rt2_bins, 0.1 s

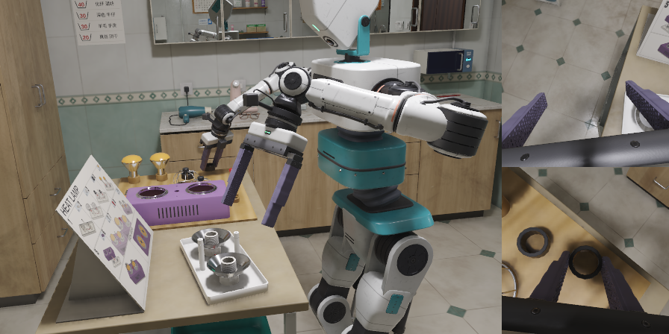R 389 -627 46, 21 -42 -88, -90 -44 0, 51. L 490 403 269, 47 17 -87, 34 -94 0, 128. Base. Camera 697 1232 625, -24 -92 -30, -96 26 -4

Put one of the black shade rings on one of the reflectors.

0 130 137 135 128 127 133 174 128 128 128 128 128 128 0 128 128 128
